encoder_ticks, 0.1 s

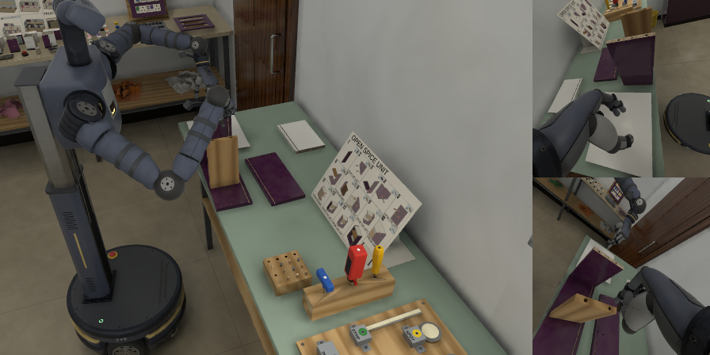R joints 56 29 -35 105 83 -87 -32, 505 -62 1158, 14 13 -98, 2 99 13, 0, tips 21 44 80, 18 47 124, 6 44 74, -10 40 66, -22 39 60. L joints 56 79 -61 107 108 -67 -21, 423 319 1049, -32 -7 -95, -65 75 16, 45, tips 15 -17 125, 24 -77 126, 6 -77 125, -10 -41 66, -22 -39 59. Torso joints 798. Base. Camera 476 -1526 2086, 10 77 -63, 99 -12 1
2689,2378,1645,3241,2998,1055,1683,0,21,44,80,18,47,124,6,44,74,-10,40,66,-22,39,60,2690,2943,1349,3269,3275,1285,1810,45,15,-17,125,24,-77,126,6,-77,125,-10,-41,66,-22,-39,59,798,0,0,2048

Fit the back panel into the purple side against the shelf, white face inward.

2700,2321,1595,3287,2919,1076,1795,1,21,44,80,17,47,124,6,44,74,-10,40,67,-22,39,60,2700,2903,1345,3212,3250,1264,1888,45,15,-17,124,24,-76,125,6,-77,125,-11,-41,66,-21,-39,59,798,0,0,2048
